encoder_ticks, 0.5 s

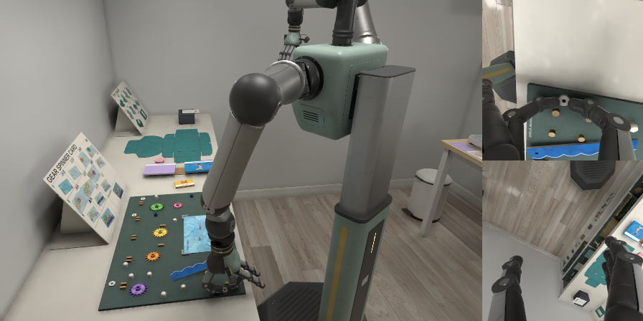R joints -33 147 29 79 -81 47 24, 557 -404 487, 0 0 -100, 0 100 0, 126, tips 0 -75 145, 23 74 147, 0 74 147, -23 74 147. L joints 70 122 -141 113 -24 -10 -51, 4 536 11, -3 -4 -100, 49 87 -5, 10, tips 0 17 130, 23 -102 129, 0 -11 131, -23 -102 129. Torso joints 833. Base. Camera -521 987 744, 65 -63 -42, -69 -72 1
1669,3716,2380,2942,1132,2586,2321,126,0,-75,145,23,74,147,0,74,147,-23,74,147,2845,3437,439,3337,1776,1937,1470,10,0,17,130,23,-102,129,0,-11,131,-23,-102,129,833,0,0,2048

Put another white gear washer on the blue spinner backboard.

1669,3716,2380,2942,1132,2586,2320,126,0,-75,145,23,74,147,0,74,147,-23,74,147,2812,3455,492,3369,1750,1934,1482,0,0,15,128,23,-93,137,0,-7,128,-23,-93,137,833,0,0,2048
